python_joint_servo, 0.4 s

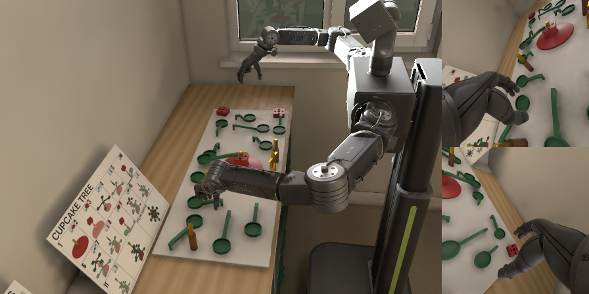R joints 80 79 -72 100 92 -62 -5, 522 -380 215, 0 0 -100, 91 42 0, 72, tips 12 -3 105, 20 81 105, 6 81 105, -8 33 55, -18 33 50. L joints 99 70 -109 92 115 -46 -39, 539 330 135, 2 1 -100, -65 76 -1, 42, tips 13 -12 105, 20 -66 105, 6 -67 106, -9 -34 55, -18 -33 50. Torso joints 735. Base. Camera 249 1221 991, 22 -79 -57, -97 -21 -8
right.servo_j([1.395, 1.375, -1.250, 1.739, 1.613, -1.080, -0.082])
right.gripper.move(0.072)
right.move_thumb(0.012, -0.003, 0.105)
right.move_index(0.020, 0.081, 0.105)
right.move_middle(0.006, 0.081, 0.105)
right.move_ring(-0.008, 0.033, 0.055)
right.move_little(-0.018, 0.033, 0.050)
left.servo_j([1.725, 1.215, -1.906, 1.604, 2.003, -0.811, -0.683])
left.gripper.move(0.042)
left.move_thumb(0.013, -0.012, 0.105)
left.move_index(0.020, -0.066, 0.105)
left.move_middle(0.006, -0.067, 0.106)
left.move_ring(-0.009, -0.034, 0.055)
left.move_little(-0.018, -0.033, 0.050)
torso.move(0.735)
base.move(0.000, 0.000, 0.000)

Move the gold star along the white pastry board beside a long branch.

right.servo_j([1.397, 1.373, -1.249, 1.738, 1.613, -1.083, -0.082])
right.move_thumb(0.013, -0.003, 0.105)
right.move_middle(0.005, 0.082, 0.105)
right.move_little(-0.017, 0.033, 0.050)
left.servo_j([1.835, 1.190, -2.008, 2.157, 1.237, -0.753, 0.490])
torso.move(0.734)
